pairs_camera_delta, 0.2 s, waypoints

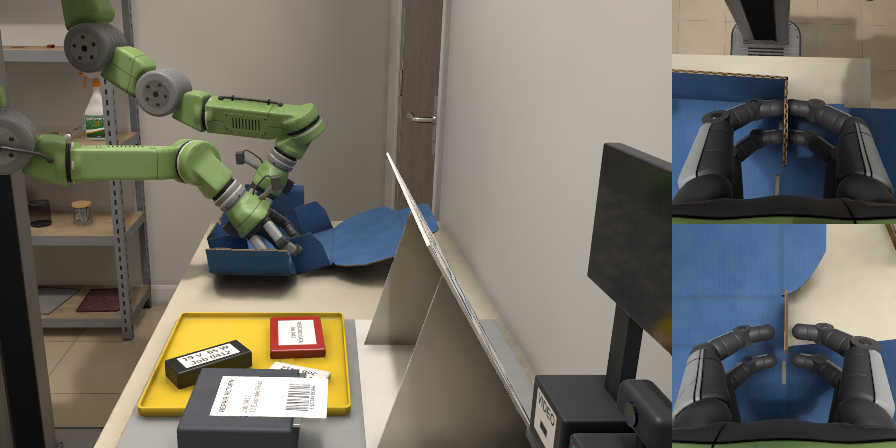R -76 60 1257, 71 68 21, 2 28 -96, 16, tips 18 -16 130, 18 16 130, -18 16 130, -18 -16 130. L -201 -3 1477, -52 82 24, -2 -29 96, 0, tips 20 7 130, 18 -6 130, -18 -7 130, -18 8 130. Base. Camera 456, 1 -96 -29

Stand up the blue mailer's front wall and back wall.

R: position x=+6 y=+1 z=+1 rotation rx=-0.1 ry=-2.8 rz=+9.1 grip=-1 thumb thumb_x=+0 thumb_y=+0 thumb_z=+0 index index_x=+0 index_y=+1 index_z=+0 middle middle_x=+0 middle_y=+0 middle_z=+0 ring ring_x=+0 ring_y=+0 ring_z=+0 | L: position x=-1 y=+0 z=+0 rotation rx=+0.2 ry=-0.1 rz=+0.2 thumb thumb_x=+0 thumb_y=-14 thumb_z=-10 index index_x=-1 index_y=+22 index_z=-18 middle middle_x=-1 middle_y=+22 middle_z=-17 ring ring_x=-1 ring_y=-23 ring_z=-18 | base forward=+0 left=+0 turn_left=+0.0
